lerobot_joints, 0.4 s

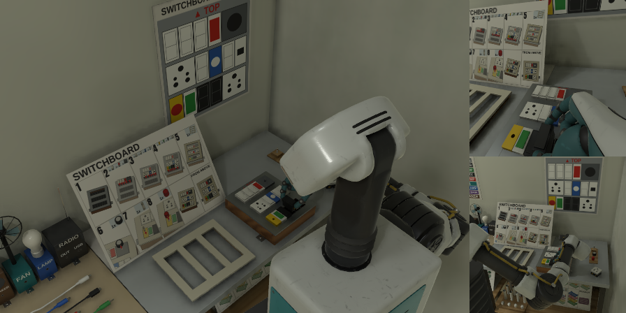R joints 5 52 94 92 -60 1, 457 -348 88, -8 65 -75, 99 12 0, 25, tips 15 19 124, 15 73 125, 6 45 63, -10 43 56, -22 42 51. Torso joints 368. Base. Camera -253 372 1051, 63 -46 -63, -59 -81 0
{"j1.pos": 4.9, "j2.pos": 51.5, "j3.pos": 93.8, "j4.pos": 92.3, "j5.pos": -60.0, "j6.pos": 1.0, "grip.pos": 26, "thumb_x.pos": 15.0, "thumb_y.pos": 19.3, "thumb_z.pos": 124.3, "index_x.pos": 15.3, "index_y.pos": 73.2, "index_z.pos": 125.3, "middle_x.pos": 6.3, "middle_y.pos": 44.8, "middle_z.pos": 62.9, "ring_x.pos": -10.2, "ring_y.pos": 43.1, "ring_z.pos": 56.0, "little_x.pos": -21.9, "little_y.pos": 41.7, "little_z.pos": 50.8, "t1.pos": 368.2, "forward.pos": 0.0, "left.pos": 0.0, "turn_left.pos": 0.0}

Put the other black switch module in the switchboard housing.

{"j1.pos": 4.9, "j2.pos": 50.0, "j3.pos": 92.9, "j4.pos": 91.1, "j5.pos": -59.9, "j6.pos": 0.2, "grip.pos": 10, "thumb_x.pos": 17.0, "thumb_y.pos": 43.3, "thumb_z.pos": 118.3, "index_x.pos": 18.1, "index_y.pos": 50.0, "index_z.pos": 119.1, "middle_x.pos": 6.3, "middle_y.pos": 44.6, "middle_z.pos": 63.1, "ring_x.pos": -10.7, "ring_y.pos": 42.7, "ring_z.pos": 55.5, "little_x.pos": -21.4, "little_y.pos": 41.5, "little_z.pos": 51.0, "t1.pos": 368.2, "forward.pos": 0.0, "left.pos": -0.1, "turn_left.pos": 0.0}
